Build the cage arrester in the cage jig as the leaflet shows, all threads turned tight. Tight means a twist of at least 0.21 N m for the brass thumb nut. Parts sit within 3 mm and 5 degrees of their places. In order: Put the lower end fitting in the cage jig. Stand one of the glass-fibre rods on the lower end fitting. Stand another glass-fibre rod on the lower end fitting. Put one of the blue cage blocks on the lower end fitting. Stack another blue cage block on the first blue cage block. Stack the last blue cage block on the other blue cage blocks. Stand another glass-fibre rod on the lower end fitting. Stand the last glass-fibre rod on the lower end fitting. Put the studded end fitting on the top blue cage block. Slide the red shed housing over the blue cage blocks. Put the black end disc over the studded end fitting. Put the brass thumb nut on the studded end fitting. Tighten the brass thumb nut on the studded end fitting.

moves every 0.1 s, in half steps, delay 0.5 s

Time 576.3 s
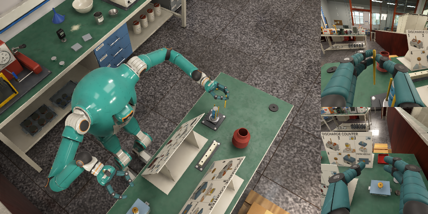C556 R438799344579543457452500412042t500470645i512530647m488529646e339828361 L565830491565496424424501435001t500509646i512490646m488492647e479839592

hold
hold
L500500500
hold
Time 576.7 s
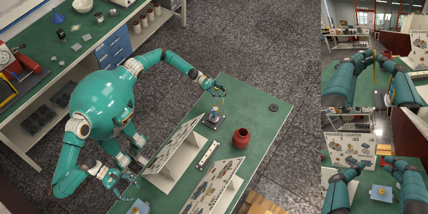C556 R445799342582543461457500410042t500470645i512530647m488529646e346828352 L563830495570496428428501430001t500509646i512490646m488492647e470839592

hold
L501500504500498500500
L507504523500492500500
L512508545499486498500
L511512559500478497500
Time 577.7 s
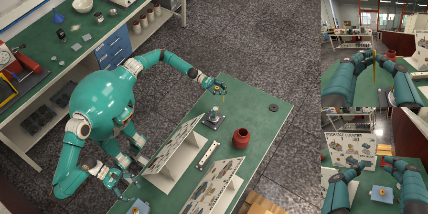C556 R445799343582542461457500410042t500470645i512530647m488529646e346828352 L564831501574495433433501426001t500509646i512490646m488492647e467841592

L429506429499474496500e447596368
L436506429499474496500e445578363
L444504432500476497500
L454506437500480497500
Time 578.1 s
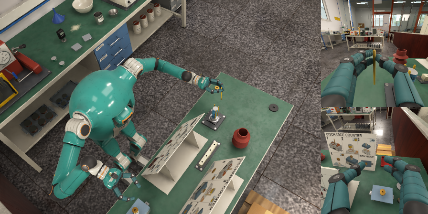C556 R445799343582543461457500410042t500470645i512530647m488529646e346828352 L559836508586493450450502413001t500509646i512490646m488492647e454861584

L470512447500482497500
L486514456500486497500
L504516470502492499500
L515516487
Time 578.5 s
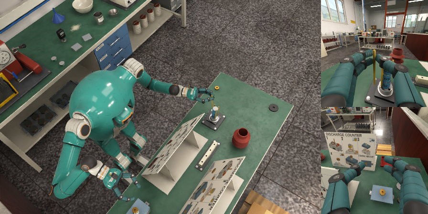C556 R445799343582543461457500410042t500470645i512530647m488529646e346828352 L546838496594492467467502406001t500509646i512490646m488492647e442882557

L513508497
hold
hold
hold
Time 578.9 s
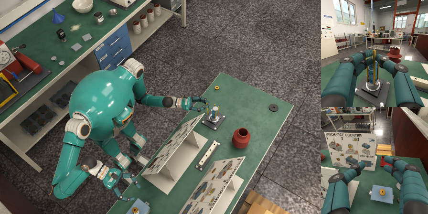C556 R445799343582543461457500410042t500470645i512530647m488529646e346828352 L538841483598491483483503401001t500509646i512490646m488492647e431887533

hold
hold
hold
L503502500e507500505
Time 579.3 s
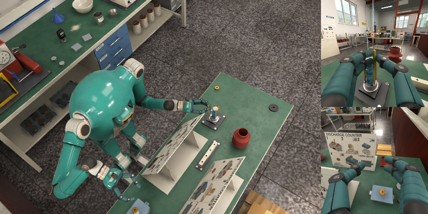C556 R445799343582542461457500410042t500470645i512530647m488529646e346828352 L540843481598491484484503401001t500509646i512490646m488492647e431888530

L506502500503498503500e512500505
L510502499505498503500
L510502499505500503500
L510504499505500503500
L510502499505498503500
L508504501
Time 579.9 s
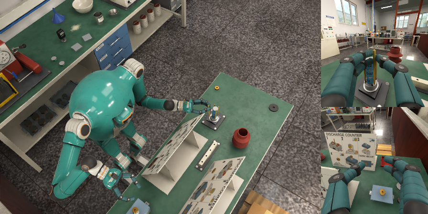C556 R445799343582543461457500410042t500470645i512530647m488529646e346828352 L540843481598491484485504401001t500509646i512490646m488492647e432888531

L503506500
L500508500
L500508500
L500508500
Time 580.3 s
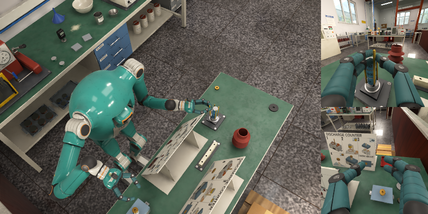C556 R445799343582543461457500410042t500470645i512530647m488529646e346828352 L542844481599494485485507401001t500509646i512490646m488492647e435887531

L500506500
L500504500
L500504500
L500504500
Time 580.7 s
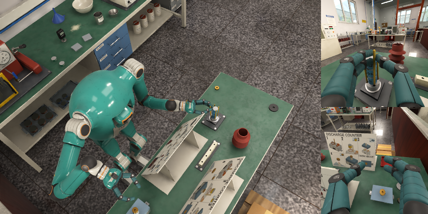C556 R445799343582543461457500410042t500470645i512530647m488529646e346828352 L543845481599495485486508401001t500509646i512490646m488492647e436887531

L499504498
L499504498
L500504500
L503504500500500503500
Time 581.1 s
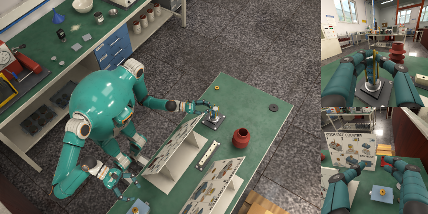C556 R445799343582542461457500410042t500470645i512530647m488529646e346828352 L543846481599495485486508401001t500509646i512490646m488492647e435887531

L506506500500500506500
L507506502499498508500
hold
hold
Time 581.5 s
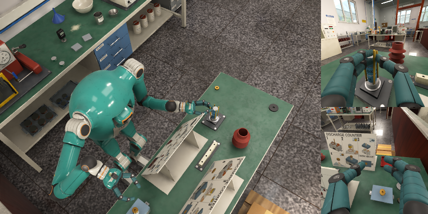C556 R445799343582542461457500410042t500470645i512530647m488529646e346828352 L543847481599495485486508401001t500509646i512491646m488492647e434887531

Li500503499m500505498
Lt500497499i500501500m500502499
Lt500501500i500499500m500499500
Lt500502500i500498500m500498500
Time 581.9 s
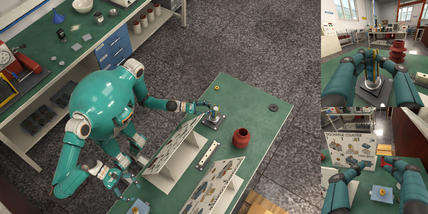C556 R445799343582542461457500410042t500470645i512530647m488529646e346828352 L544848481599499486486507401001t500509646i512491646m488492647e435887530

Lt500503500i500497500m500497500
Lt500504500i500496500m500496500
Lt500505500i500496500m500494500
Li500499500m500494499
Lt500502499m500497499
Lm500500499
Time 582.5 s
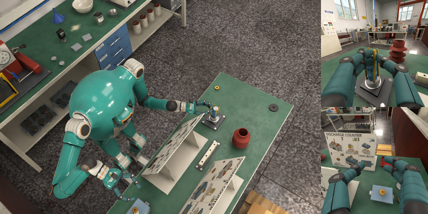C556 R445799343582543461457500410042t500470645i512530647m488529646e346828352 L544848481599499486486507401003t500510646i512489647m488491648e436887530

Lm500501500
hold
hold
L496500501497500500500
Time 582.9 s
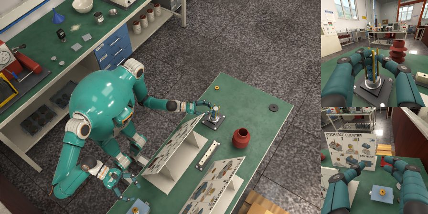C556 R445799343582542461457500410042t500470645i512530647m488529646e346828352 L544848481599499486486507401012t500515646i512486646m488486647e435887530

L489500502496500501500
L486500502494500502500
L487500503494500502500
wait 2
L500500500t500496500i500504500m500504500
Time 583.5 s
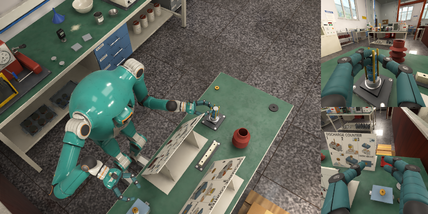C556 R445799343582543461457500410042t500470645i512530647m488529646e346828352 L544848481599499486486506401013t500516645i512486647m488485647e435887530

Li500505500m500505500
Lt500495500m500505500
Lt500495500i500505500m500505500
Lt500495500i500505500m500505500
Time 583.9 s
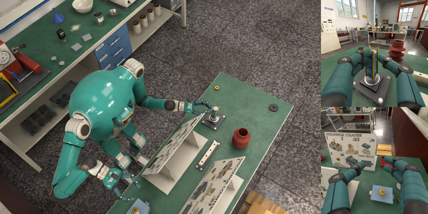C556 R445799343582542461457500410042t500470645i512530647m488529646e346828352 L541848482599500486486503401013t500516645i512486647m488486647e432887530

Lt500495500i500505500m500505500
Lt500499500i500501500m500501500
L503500500499500498500t500496498i500504498m500504498
L506500500t500496498m500504498
